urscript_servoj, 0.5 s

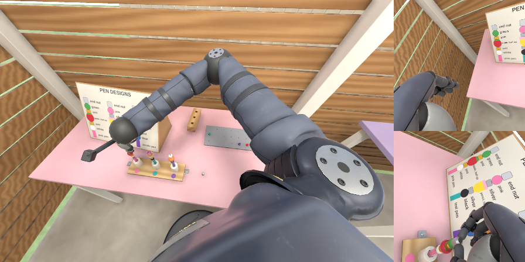R joints 95 17 -108 110 50 -69 91, 498 35 158, 0 1 -100, 97 24 1, 1, tips 18 36 106, 18 58 108, 6 45 63, -10 43 56, -22 42 51. L joints 103 76 -61 116 87 -98 38, 445 353 442, 0 0 -100, -100 0 0, 96, tips 15 12 123, 21 -106 124, 4 -106 125, -13 -107 122, -28 -104 102. Torso joints 722. Base. Head -34 52. Camera 112 -43 626, 51 -35 -79, -56 -83 0
servoj([1.6550, 0.2976, -1.8794, 1.9148, 0.8656, -1.2067, 1.5964]) # right
rq_move(253) # right
set_thumb([0.018, 0.036, 0.106]) # right
set_index([0.018, 0.058, 0.108]) # right
set_middle([0.006, 0.045, 0.063]) # right
set_ring([-0.010, 0.043, 0.056]) # right
set_little([-0.022, 0.042, 0.051]) # right
servoj([1.7925, 1.3325, -1.0588, 2.0213, 1.5265, -1.7020, 0.6616]) # left
rq_move(0) # left
set_thumb([0.015, 0.012, 0.123]) # left
set_index([0.021, -0.106, 0.124]) # left
set_middle([0.004, -0.106, 0.125]) # left
set_ring([-0.013, -0.107, 0.122]) # left
set_little([-0.028, -0.104, 0.102]) # left
set_torso([0.722])
set_base([0.000, 0.000, 0.0000])
set_head([-0.5952, 0.9042])

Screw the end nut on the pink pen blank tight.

servoj([1.5906, 0.0604, -1.8031, 1.7090, 1.0366, -1.7217, 2.1952]) # right
rq_move(255) # right
set_thumb([0.021, 0.059, 0.090]) # right
set_index([0.024, 0.035, 0.091]) # right
set_middle([0.006, 0.044, 0.063]) # right
set_ring([-0.010, 0.043, 0.055]) # right
set_little([-0.021, 0.042, 0.051]) # right
servoj([1.7897, 1.3357, -1.0599, 2.0242, 1.5258, -1.6980, 0.6619]) # left
set_torso([0.723])
set_base([0.000, 0.000, 0.0005])
